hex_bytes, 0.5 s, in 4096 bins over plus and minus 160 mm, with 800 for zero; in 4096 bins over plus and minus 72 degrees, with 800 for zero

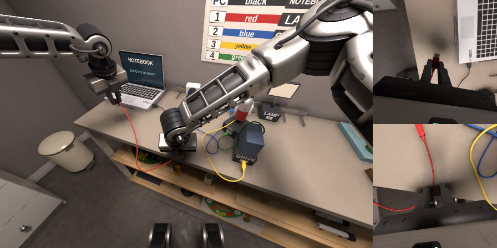R -25 406 248, 0 97 24, 100 0 0, 26. L -274 281 402, -21 96 18, 64 0 77, 15. Base. Head 0 46. Camera 422, 0 72 70, 100 0 0

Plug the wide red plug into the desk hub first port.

A4D7EB6A08048DC7F2C41800800800800800800FFF800800800800800
